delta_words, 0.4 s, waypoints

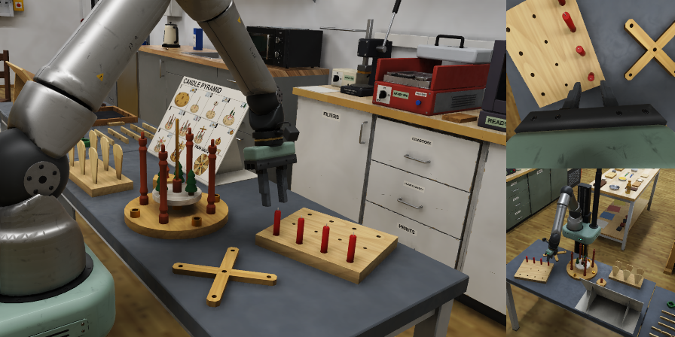R 67 388 976, 15 97 -20, -80 0 -60, 36. Base. Camera 494, 2 31 95, 100 -5 0

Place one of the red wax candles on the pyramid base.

R right 8 down 48 near 13
